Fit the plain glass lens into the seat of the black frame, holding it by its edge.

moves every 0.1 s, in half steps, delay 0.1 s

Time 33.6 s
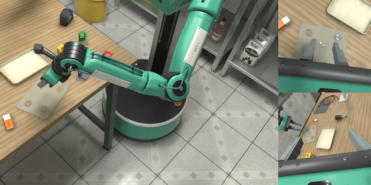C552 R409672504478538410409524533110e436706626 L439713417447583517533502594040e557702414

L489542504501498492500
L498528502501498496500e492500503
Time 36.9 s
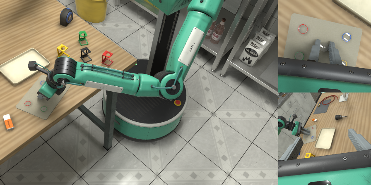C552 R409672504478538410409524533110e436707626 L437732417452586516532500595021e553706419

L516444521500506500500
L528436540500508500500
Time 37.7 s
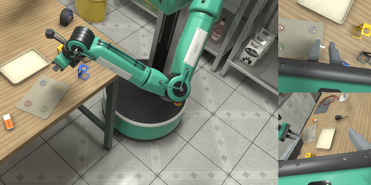C552 R410672504478538410409524533110e436706626 L451713439454586522543501590021e559705415

L559494589502510500500e515526516
L557502587500512500500e507548539
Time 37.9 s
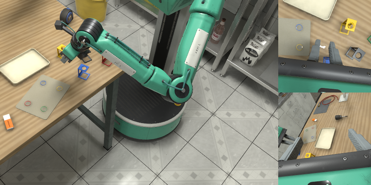C552 R410672504478538410409524533110e436706626 L456712446455586523546501589021e562707416

L554510584500512500500e504562556
L547516571502508498500e506556554
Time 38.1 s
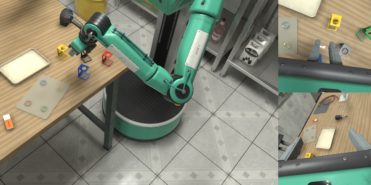C552 R410672504478538410409524533110e436706626 L463712458456586525551501586021e563712419

L536522554502506498500e511538537
L525524534500506500500e514524520
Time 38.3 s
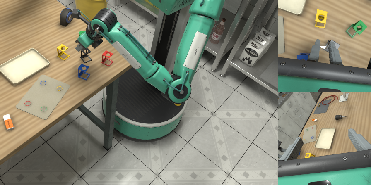C552 R410672505478538410409524533110e436706626 L469713466457586527553500585021e564719425

L513520518
L507512507
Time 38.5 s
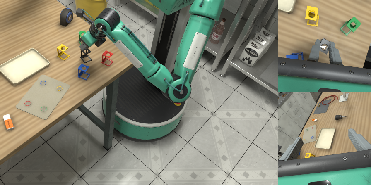C552 R410672505478538410409524533110e436706626 L471716470458586528555500584021e566722428

L504506501
hold
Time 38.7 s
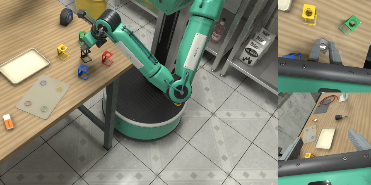C552 R410672504478538410409524533110e436707626 L472718471458586528555500583021e567723428

hold
hold
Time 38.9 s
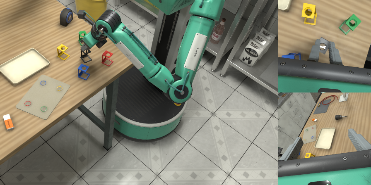C552 R409672504478538410409524533110e436706626 L472718471458586528555500583021e567723428

L500504498
L499510496
L501512496
